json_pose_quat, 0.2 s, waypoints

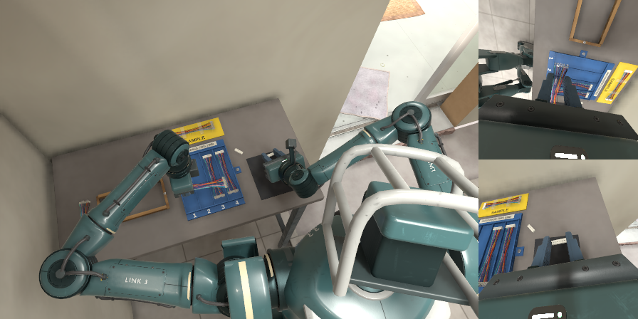R 451 61 848, 77 22 -60, 27 -96 0, 29. L 330 324 962, -1 -1 -100, 99 12 -1, 21. Base. Camera -48 243 1812, 46 -8 -89, -15 -99 1
{"right": {"position": [0.451, 0.061, 0.848], "rotation": [0.062, -0.886, -0.119, -0.444], "gripper": 0.029}, "left": {"position": [0.330, 0.324, 0.962], "rotation": [0.001, -0.663, -0.749, 0.005], "gripper": 0.021}, "base": [0.000, 0.000, 0.000]}

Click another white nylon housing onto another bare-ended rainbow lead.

{"right": {"position": [0.453, 0.050, 0.885], "rotation": [0.055, -0.897, -0.198, -0.391], "gripper": 0.000}, "left": {"position": [0.337, 0.298, 0.966], "rotation": [-0.011, -0.751, -0.660, 0.021], "gripper": 0.000}}
